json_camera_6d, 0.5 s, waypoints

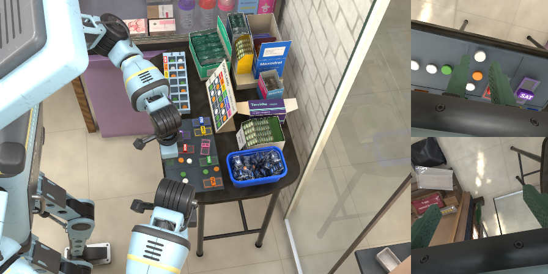R -67 232 1167, -2 52 85, -6 -85 52, 110. L -112 62 1505, -2 52 85, -17 -84 51, 26. Base. Camera 2066, 2 -52 -85
{"right": {"position": [-0.067, 0.232, 1.167], "rotation": [-0.998, 0.041, -0.052, -0.062, -0.851, 0.522], "gripper": 0.110}, "left": {"position": [-0.112, 0.062, 1.505], "rotation": [-0.986, 0.133, -0.102, -0.167, -0.844, 0.510], "gripper": 0.026}, "base": [0.000, 0.000, 0.000]}

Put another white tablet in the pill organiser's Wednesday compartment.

{"right": {"position": [-0.067, 0.232, 1.167], "rotation": [-0.998, 0.041, -0.052, -0.062, -0.851, 0.521], "gripper": 0.110}, "left": {"position": [-0.112, 0.076, 1.529], "rotation": [-0.987, 0.131, -0.097, -0.163, -0.844, 0.511], "gripper": 0.026}, "base": [0.000, 0.000, 0.000]}
